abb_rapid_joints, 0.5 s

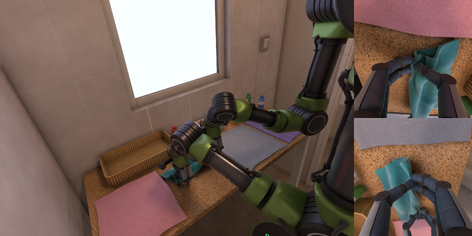R joints -44 -2 118 -38 -99 -122, 398 -10 58, 0 0 -100, -90 44 0, 0, tips 0 -4 141, 12 6 144, -12 6 144. L joints -10 -8 118 11 -71 164, 459 135 18, 0 0 -100, 90 -44 0, 0, tips 0 9 139, 12 -8 142, -12 -9 142. Torso joints 595. Base. Camera 171 510 517, 52 -72 -45, -84 -52 -13
T_ROB_R: MoveAbsJ [-43.7,-1.5,118.4,-37.7,-98.5,-122.1], vmax, fine, tool0;
T_ROB_R: g_MoveTo 0.0;
T_ROB_R: Set_thumb [0.0,-4.2,140.8];
T_ROB_R: Set_index [11.5,6.4,144.2];
T_ROB_R: Set_middle [-11.5,6.3,144.2];
T_ROB_L: MoveAbsJ [-9.8,-8.3,118.3,11.0,-71.2,163.8], vmax, fine, tool0;
T_ROB_L: g_MoveTo 0.1;
T_ROB_L: Set_thumb [0.0,8.7,139.0];
T_ROB_L: Set_index [11.5,-8.1,142.1];
T_ROB_L: Set_middle [-11.5,-9.0,142.3];
Set_torso [595.0];
Set_base [0.0,0.0,0.0];

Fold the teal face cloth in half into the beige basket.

T_ROB_R: Set_thumb [0.0,12.0,131.6];
T_ROB_R: Set_index [11.5,-8.1,136.9];
T_ROB_R: Set_middle [-11.5,-9.2,136.3];
T_ROB_L: MoveAbsJ [-9.4,-9.1,118.8,11.3,-71.0,163.4], vmax, fine, tool0;
T_ROB_L: g_MoveTo 0.0;
T_ROB_L: Set_thumb [0.0,-6.5,133.7];
T_ROB_L: Set_index [11.5,6.8,136.9];
T_ROB_L: Set_middle [-11.5,5.5,137.8];
Set_base [0.1,0.0,0.0];
